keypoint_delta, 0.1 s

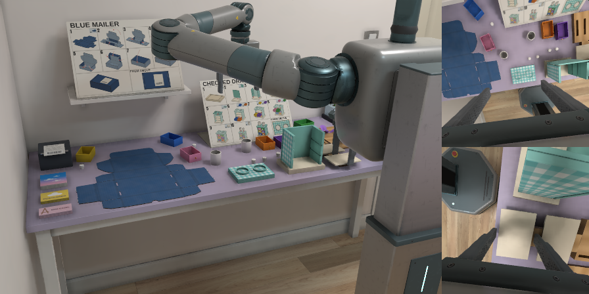R 503 729 1613, 0 100 0, -36 0 93, 94. L 70 424 1528, 0 100 0, 95 0 33, 128. Base. Camera 762, 1 39 92, 100 -1 0

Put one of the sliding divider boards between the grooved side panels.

R500500500488499532513500466 B500500500
